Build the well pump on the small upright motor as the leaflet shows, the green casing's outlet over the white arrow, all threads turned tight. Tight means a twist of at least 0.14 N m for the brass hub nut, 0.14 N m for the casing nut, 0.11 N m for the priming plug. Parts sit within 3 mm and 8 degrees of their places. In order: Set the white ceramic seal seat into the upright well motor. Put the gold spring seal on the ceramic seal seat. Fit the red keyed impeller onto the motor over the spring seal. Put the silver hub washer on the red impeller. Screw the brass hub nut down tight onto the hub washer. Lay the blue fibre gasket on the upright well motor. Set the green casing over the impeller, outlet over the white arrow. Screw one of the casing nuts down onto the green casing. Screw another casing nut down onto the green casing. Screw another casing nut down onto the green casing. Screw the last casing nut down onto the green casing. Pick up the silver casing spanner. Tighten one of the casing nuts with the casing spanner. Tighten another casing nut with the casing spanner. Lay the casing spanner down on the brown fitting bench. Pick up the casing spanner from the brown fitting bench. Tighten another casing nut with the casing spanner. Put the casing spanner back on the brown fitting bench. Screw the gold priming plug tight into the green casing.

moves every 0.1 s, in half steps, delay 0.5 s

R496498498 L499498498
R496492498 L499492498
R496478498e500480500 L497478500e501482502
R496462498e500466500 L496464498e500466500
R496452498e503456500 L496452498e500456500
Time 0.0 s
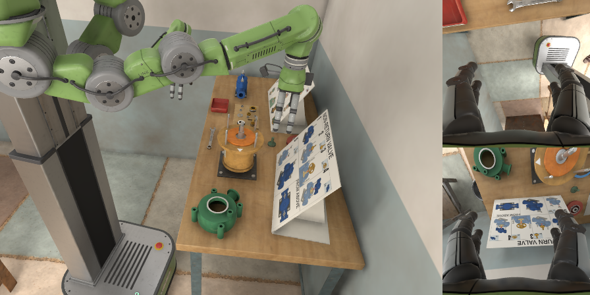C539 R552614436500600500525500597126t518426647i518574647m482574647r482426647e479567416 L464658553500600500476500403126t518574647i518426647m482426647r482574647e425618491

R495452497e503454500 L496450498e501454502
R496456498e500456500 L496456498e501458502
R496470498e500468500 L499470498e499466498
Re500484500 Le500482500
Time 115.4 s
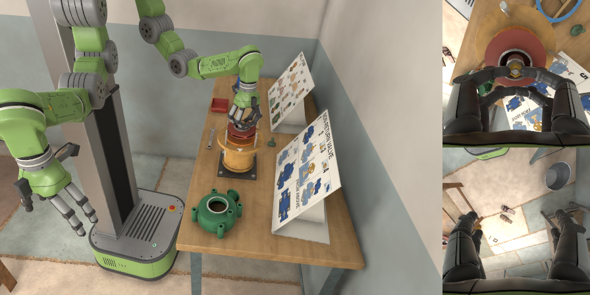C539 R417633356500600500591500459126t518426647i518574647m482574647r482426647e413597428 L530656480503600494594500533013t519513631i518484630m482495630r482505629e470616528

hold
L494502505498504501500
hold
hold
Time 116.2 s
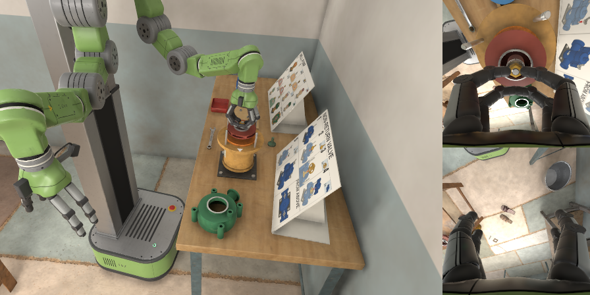C539 R417634356500600500591500459126t518426647i518574647m482574647r482426647e412597428 L526656480497600494590500457013t519513631i518484630m482495630r482505629e469614529

L510500502498412501500t500501500i500497500m500499499r500502499
L511500504498408501500t500497500i500501500m500503500r500498500
L511502506500408500500t500490495i500511495m500511494r500489494
L509504508500416500500t500484490i500521488m500520486r500480486
L504502507500448500500t499480486i500527481m500525478r500474478
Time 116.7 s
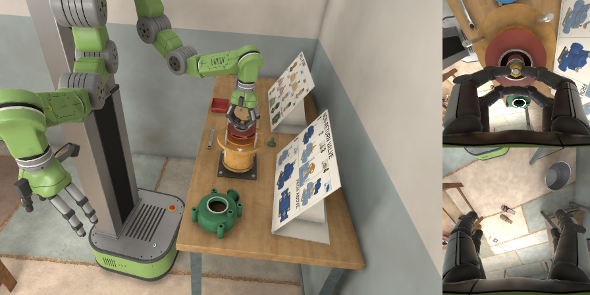C539 R417633356500600500591500459126t518426647i518574647m482574647r482426647e412597428 L527656479499600493597500475014t519515631i518484631m482494631r482506631e469615529

L498502504500488500500t499481487r500475479
L492502499499534498500
L487502498499572498500m500525480r500476480
L483502499500590500500
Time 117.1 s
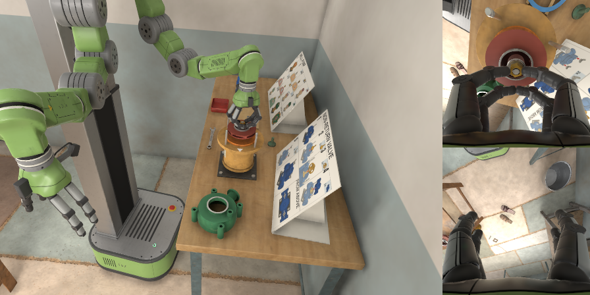C539 R417633356500600500591500459126t518426647i518574647m482574647r482426647e413597428 L530656480503600494591500541014t519514631i518484630m482494631r482505630e470617528

L482502500500592500500
L481502503500592500500
L483502505500588500500
L488502505500556500500
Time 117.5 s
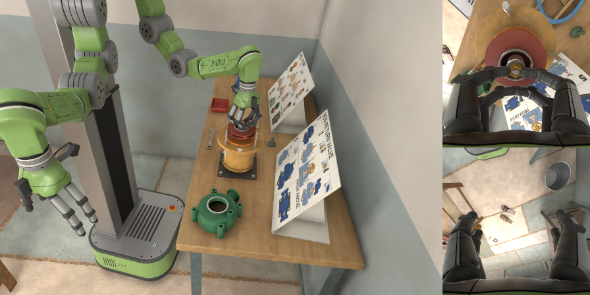C539 R417633356500600500591500459126t518426647i518574647m482574647r482426647e413597428 L530656480503600493592500539013t517513631i518484630m482495630r482505630e469617528

L493502504
hold
L495502504498502501500
hold
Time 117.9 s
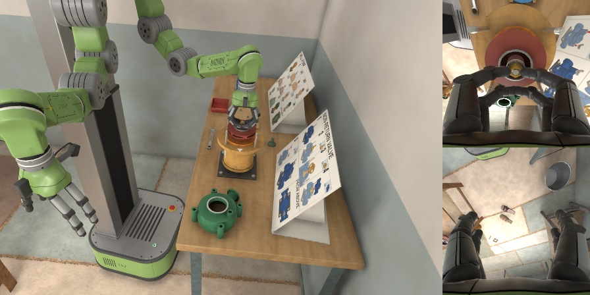C539 R417633356500600500591500459126t518426647i518574647m482574647r482426647e413597428 L527656479499600493596499472013t517513631i518484630m482495630r482505630e469614529

hold
L495500504t501485491i499522487m500520486r500481486
L495500504500496500500t500495497i500508496m500508496r500492496
L501500502500464500500t500501500i500499500m500500501r500500501
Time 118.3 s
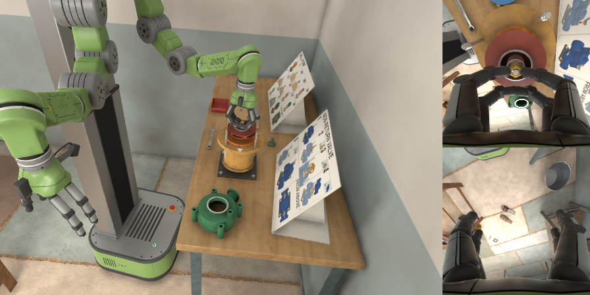C539 R417633356500600500591500459126t518426647i518574647m482574647r482426647e413597428 L526656480498600494590499457013t517513631i518484630m482495630r482505630e469614529

L506500500498430501500t500501500m500499500r500501500
L508500501498414501500t500502500i500498500m500499499r500501499
L511500504500410500500t501497499i500501500m500501499r500499499
L511502506500410500500t501489495i500511495m500512493r500489494
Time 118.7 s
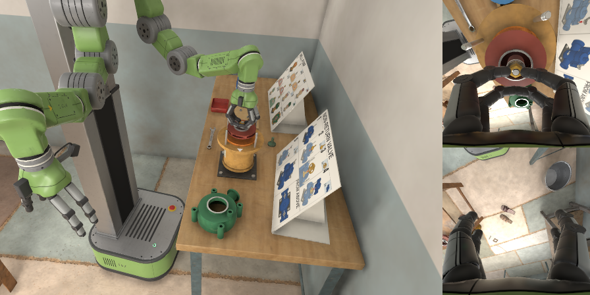C539 R417633356500600500591500459126t518426647i518574647m482574647r482426647e412597428 L526656480498600494591499458013t518513631i518484631m482495630r482505630e469614529

L509502508500416500500t501483490i500521487m500521485r500480486
L505502506500448500500t500480486i500527481m500526478r500474479
L498502501500488500500t500481487m500525479r500475480
L493500498500534500500i500527482
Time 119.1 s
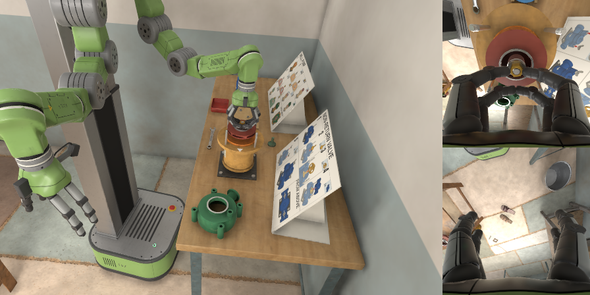C539 R417633356500600500591500459126t518426647i518574647m482574647r482426647e412597428 L528656479501600493600500508018t518517631i518483631m482493631r482507630e469616528

L489500496500572500500m500525480
L485502498500590500500
L483502502499592498500
L483502505498592501500
